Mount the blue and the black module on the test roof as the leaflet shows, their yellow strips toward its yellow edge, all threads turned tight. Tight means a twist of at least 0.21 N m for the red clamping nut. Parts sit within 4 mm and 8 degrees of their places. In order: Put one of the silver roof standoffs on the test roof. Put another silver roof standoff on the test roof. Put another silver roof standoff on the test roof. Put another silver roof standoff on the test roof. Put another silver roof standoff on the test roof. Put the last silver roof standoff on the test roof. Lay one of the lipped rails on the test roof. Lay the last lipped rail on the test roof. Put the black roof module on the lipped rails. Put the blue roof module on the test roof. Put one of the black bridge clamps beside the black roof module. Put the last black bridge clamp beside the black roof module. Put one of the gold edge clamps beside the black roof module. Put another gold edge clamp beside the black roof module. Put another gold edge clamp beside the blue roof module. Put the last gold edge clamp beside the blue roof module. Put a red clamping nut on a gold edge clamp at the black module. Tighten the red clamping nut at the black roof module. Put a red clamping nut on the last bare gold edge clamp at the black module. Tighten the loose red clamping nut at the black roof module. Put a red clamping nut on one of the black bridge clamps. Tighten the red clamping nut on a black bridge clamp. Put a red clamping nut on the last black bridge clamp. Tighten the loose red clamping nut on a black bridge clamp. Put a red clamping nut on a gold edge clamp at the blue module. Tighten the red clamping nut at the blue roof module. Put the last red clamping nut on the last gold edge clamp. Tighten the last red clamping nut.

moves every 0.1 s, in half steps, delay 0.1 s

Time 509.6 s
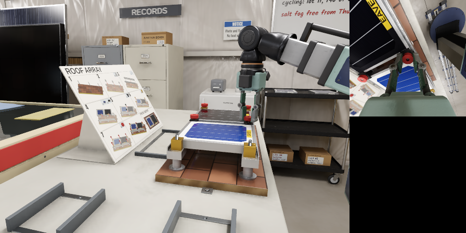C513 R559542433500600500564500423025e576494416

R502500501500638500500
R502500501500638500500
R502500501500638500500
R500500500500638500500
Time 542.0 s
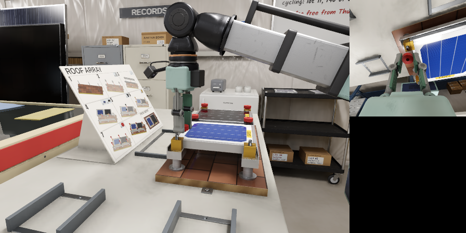C513 R506537391500600500552500586026e528488383

R485504508
R480504512
R481504511
R487504507
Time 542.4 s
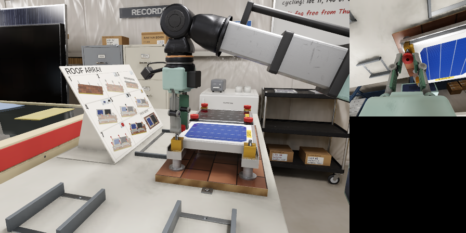C513 R503538392500600500552500586026e526489384

R494506504
R497508501
R500510500
R500510500
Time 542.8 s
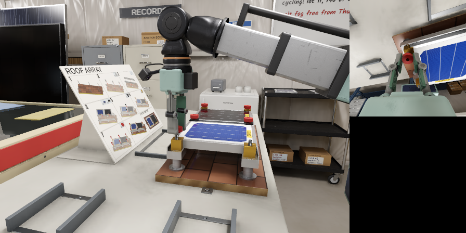C513 R502539393500600500552500586026e525489385

R500510500
R500510500
R500512500
R500512500
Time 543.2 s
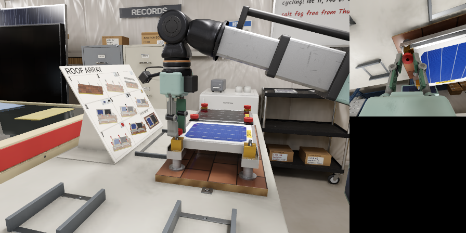C513 R502541393500600500552500586026e525491385

R500512500
hold
hold
R500504500500542500500
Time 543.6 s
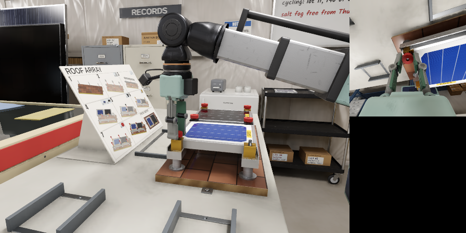C513 R502542393500600500552500586026e525492385

R500504500500586500500
R500504500500620500500
R500504500500632500500
R500504500500636500500
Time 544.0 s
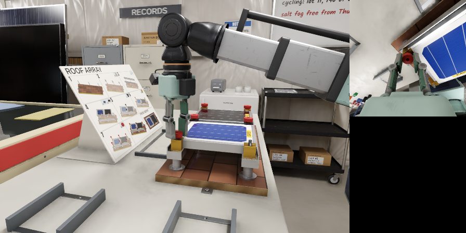C513 R502542393500600500584500554026e525492385

R500504500500638500500
R500504500500638500500
R500504500500638500500
R500504500500638500500
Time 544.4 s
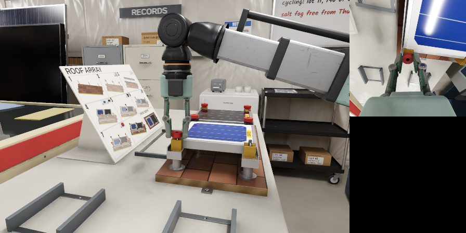C513 R502542393500600500598500479026e525492385

R500504500500638500500
R500504500500638500500
R500504500500638500500
R500504500500638500500
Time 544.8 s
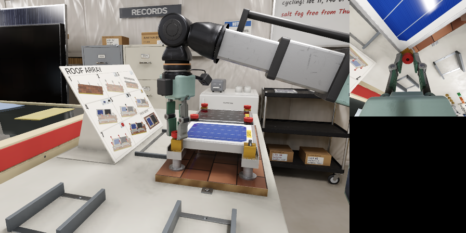C513 R502542393500600500555500416026e525492385

R500504500500638500500
R500504500500638500500
R500504500500638500500
R500504500500638500500
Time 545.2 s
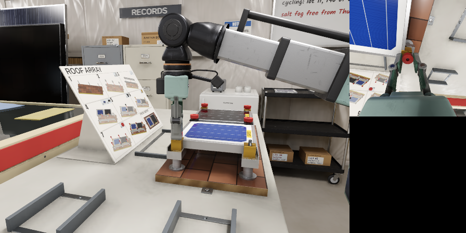C513 R502542393500600500480500402026e525492385

R500504500500638500500
R500502500500638500500
R500502500500638500500
R500502500500638500500
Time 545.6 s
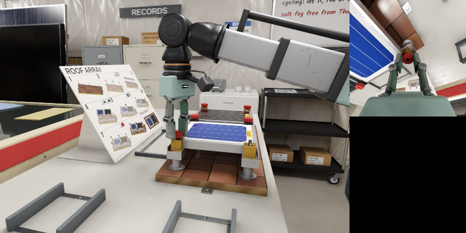C513 R502542393500600500417500445026e525492385

R500502500500638500500
R500502500500638500500
R500502500500638500500
R500502500500638500500
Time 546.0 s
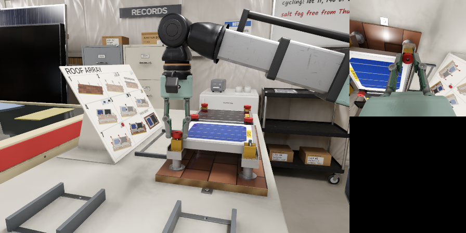C513 R502542393500600500402500520026e525492385

R500502500500636500500
R500502500500636500500
R500502500500636500500
R500502500500638500500
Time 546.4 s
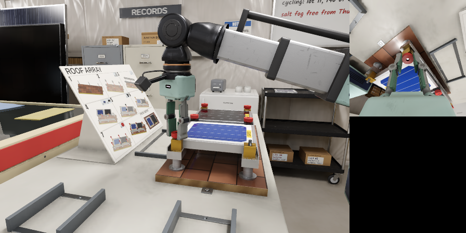C513 R502542393500600500445500583026e525492385

R500502500500630500510
R500502500500594500507
hold
R500500500500520500500
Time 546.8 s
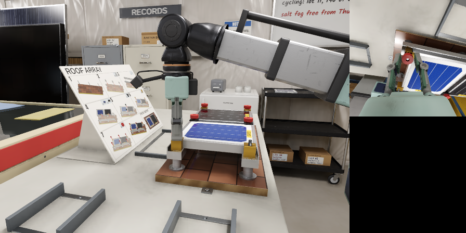C513 R502543393500600500508500600034e525492385

R500500500500498500500
R500500500500458500500
R500500500500414500500
R500500500500382500500
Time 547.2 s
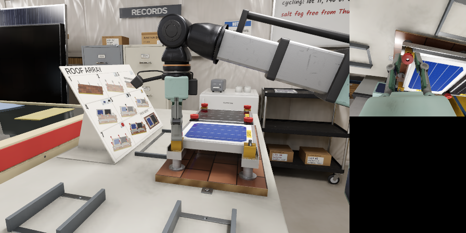C513 R502543393500600500500500600033e525493385

R500500500500370500500
R500500500500366500500
R500500500500364500500
R500500500500364500500
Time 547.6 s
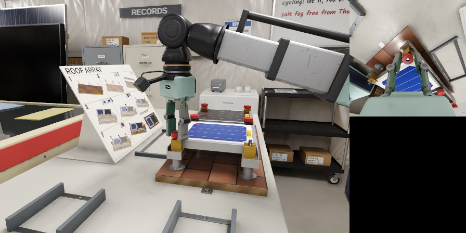C513 R502543393500600500433500574033e525493385

R500500500500364500500
R500500500500364500500
R500500500498362499500
R500500500498362499500
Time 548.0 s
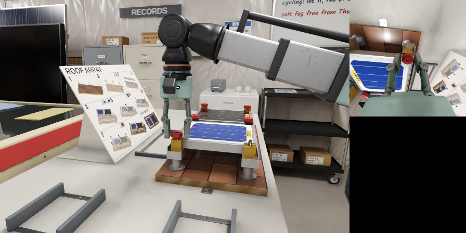C513 R502543393500600500400500506033e525493385

R500500500500364500500
R500500500500364500500
R500500500500364500500
R500500500500364500500
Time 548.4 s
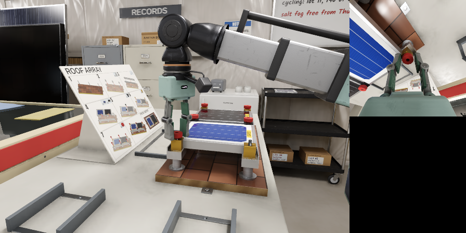C513 R502543393500600500425500434033e525493385

R500500500500364500500
R500500500500362500500
R500500500500362500500
R500500500500364500500
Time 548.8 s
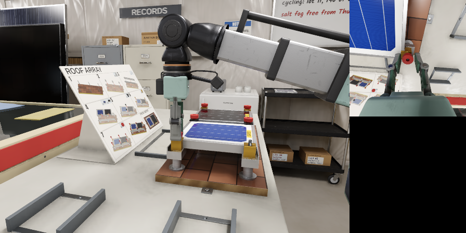C513 R502543393500600500494500400033e525493385

R500500500500364500500
R500500500500364500500
R500500500500364500500
R500500500500364500500
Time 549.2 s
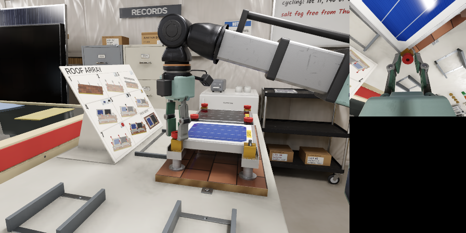C513 R502543393500600500566500425033e525492385

R500500500500364500500
R500500500500362500500
R500500500500362500500
R500500500500362500500
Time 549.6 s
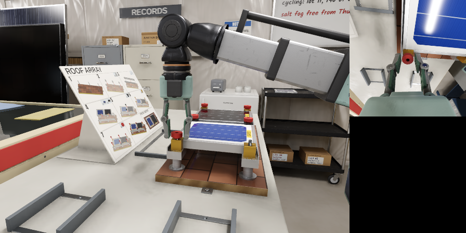C513 R502543393500600500600500493033e525492385

R500500500500364500500
R500500500500364500500
R500500500500372500500
R500500500500406500500
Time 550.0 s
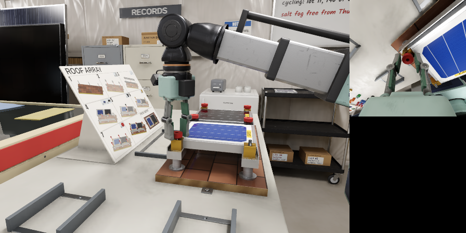C513 R502543393500600500576500565033e525492385

hold
hold
R500500500500494500487
hold
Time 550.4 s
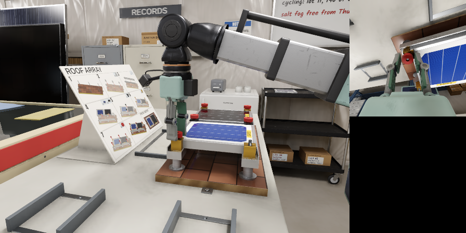C513 R502543393500600500552500586033e525492385

hold
hold
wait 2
R500500500500544500490
R500500500500588500500
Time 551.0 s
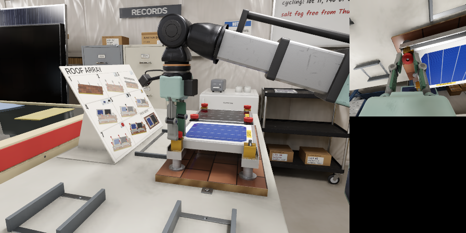C513 R502543393500600500551500586026e525492385

R500500500500622500500
R500500500500632500500
R500500500500636500500
R500500500500636500500
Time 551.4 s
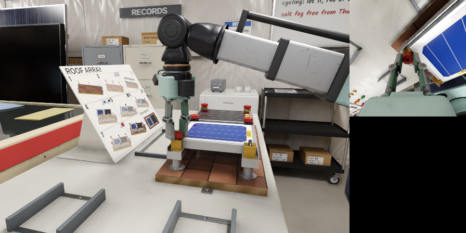C513 R502543393500600500589500545026e525492385

R500500500500636500500
R500500500500636500500
R500500500500636500500
R500500500500638500500
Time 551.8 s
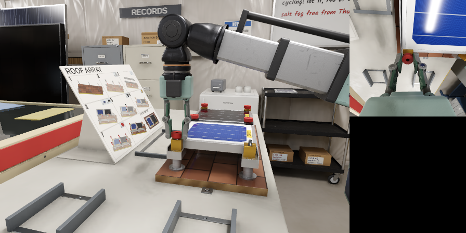C513 R502543393500600500595500469026e525493385

R500500500500638500500
R500500500500638500500
R500500500500636500500
R500500500500636500500
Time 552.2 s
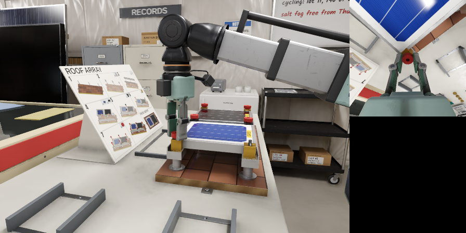C513 R502543393500600500545500411026e525493385

R500500500500636500500
R500500500500636500500
R500500500500636500500
R500500500500638500500
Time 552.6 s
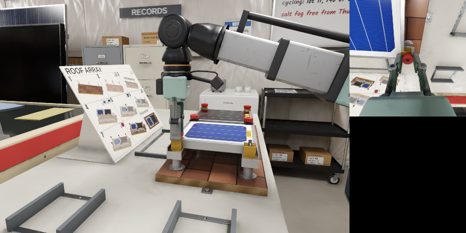C513 R502543393500600500470500405026e525493385

R500500500500638500500
R500498500500638500500
R500498500500636500500
R500498500500636500500
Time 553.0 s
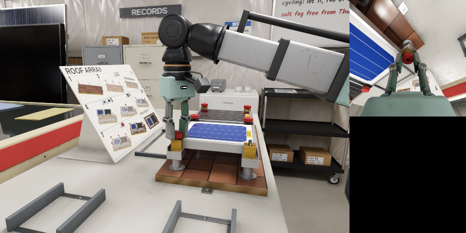C513 R502543393500600500411500454026e525493385

R500498500500636500500
R500498500500636500500
R500498500500636500500
R500498500500638500500
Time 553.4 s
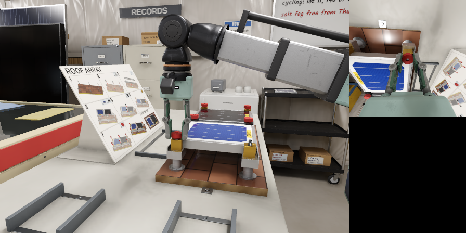C513 R502543393500600500404500530026e525493385

R500498500500638500500
R500498500500638500500
R500498500500636500500
R500498500500630500510
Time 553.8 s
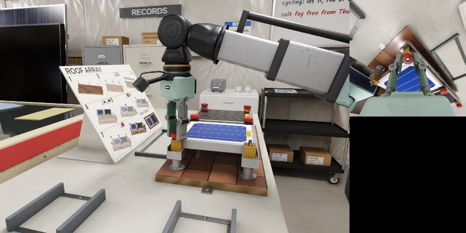C513 R502543393500600500453500588026e525493385

R500498500500594500508
hold
hold
R500500500500498500500
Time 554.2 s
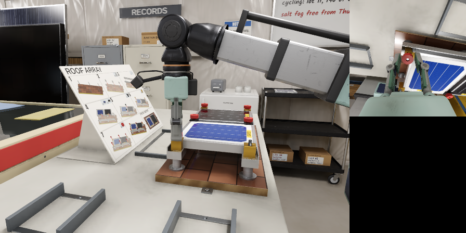C513 R502543393500600500510500599034e525492385

R500500500500458500500
R500500500500414500500
R500500500500382500500
R500500500500370500500
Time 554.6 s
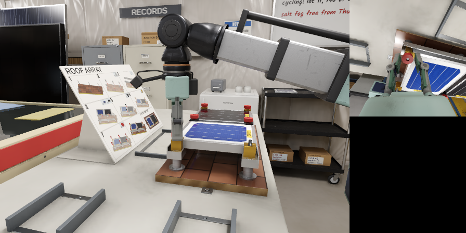C513 R502542393500600500492500600034e525492385

R500500500500366500500
R500500500500364500500
R500500500500364500500
R500500500500364500500
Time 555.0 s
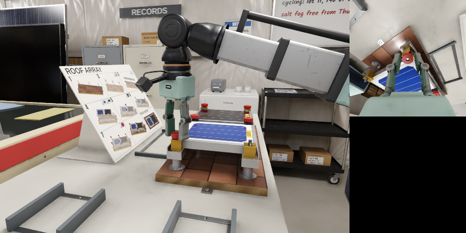C513 R502543393500600500426500567034e525492385

R500500500500364500500
R500500500500362500500
R500500500500362500500
R500500500500362500500
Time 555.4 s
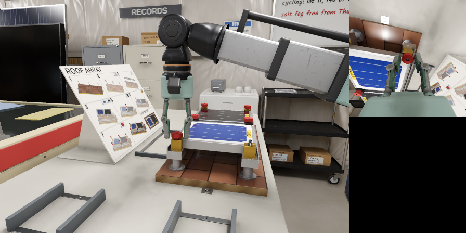C513 R502543393500600500400500496034e525492385

R500500500500364500500
R500500500500364500500
R500500500501364498500
R500500500501364498500
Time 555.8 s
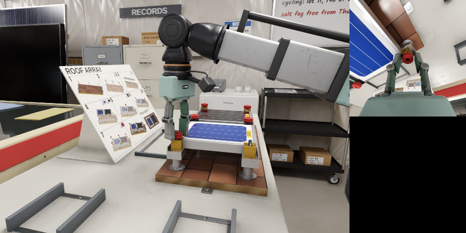C513 R502543393499600500432500426034e525492385

R500500500500364500500
R500500500500364500500
R500500500500364500500
R500500500500362500500
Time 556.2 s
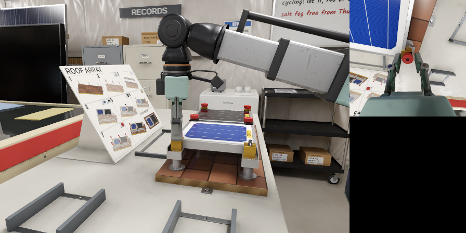C513 R502543393500600500503500400034e525492385

R500500500500362500500
R500500500500364500500
R500500500500364500500
R500500500500364500500
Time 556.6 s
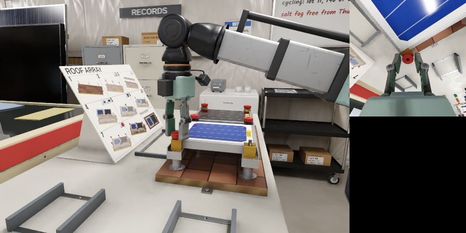C513 R502543393500600500573500432034e525492385

R500500500500364500500
R500500500500364500500
R500500500500364500500
R500500500500362500500
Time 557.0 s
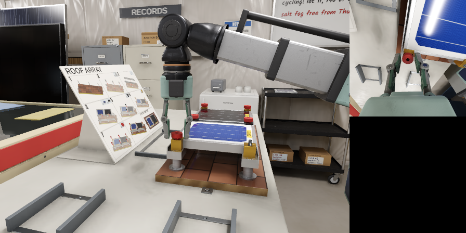C513 R502543393500600500600500503034e525492385

R500500500500362500500
R500500500500370500500
R500500500500408500500
R500500500500448500500
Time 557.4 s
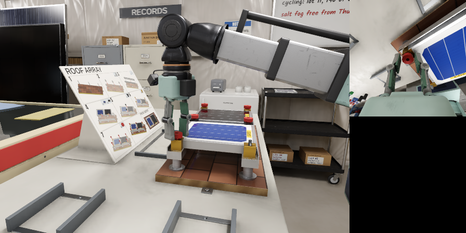C513 R502543393500600500569500572034e525492385

hold
R500500500500494500486
hold
hold
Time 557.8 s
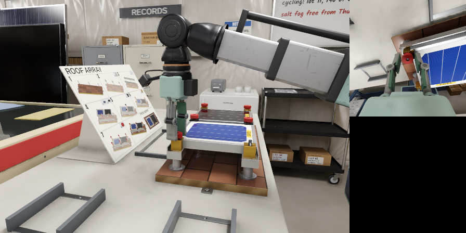C513 R502543393500600500551500586034e525492385

hold
hold
R500500500500502500493
R500500500500502500504
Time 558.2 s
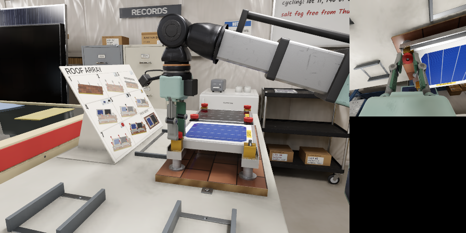C513 R502543393500600500551500586025e525492385

hold
hold
hold
hold
R500500500500542500500
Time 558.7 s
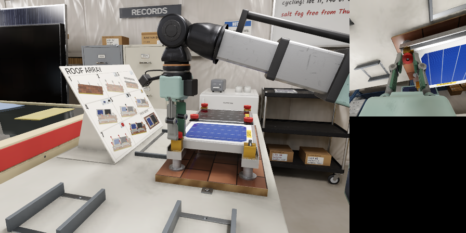C513 R502543393500600500552500586025e525492385

R500500500500586500500
R500500500500620500500
R500500500500632500500
R500500500500636500500
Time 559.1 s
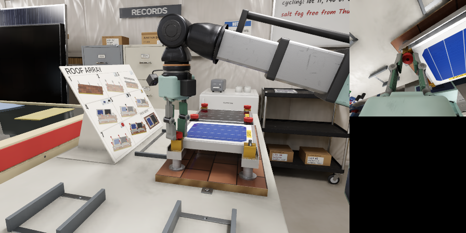C513 R502543393500600500579500561025e525492385

R500500500500636500500
R500500500500636500500
R500500500500636500500
R500500500500636500500
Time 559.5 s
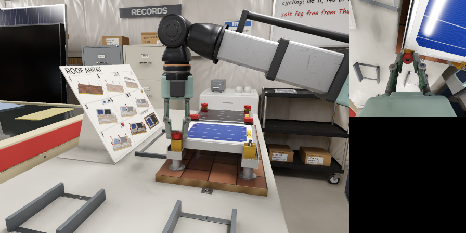C513 R502543393500600500599500488025e525493385

R500500500500636500500
R500500500500638500500
R500500500500638500500
R500500500501638498500
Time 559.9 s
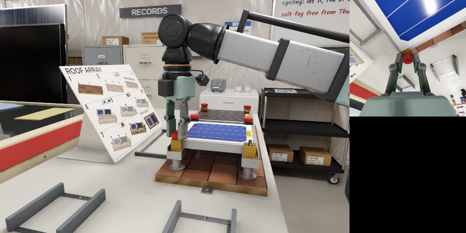C513 R502543393500600500562500422025e525493385

R500500500501636498500
R500500500501636498500
R500500500500636500500
R500500500500636500500
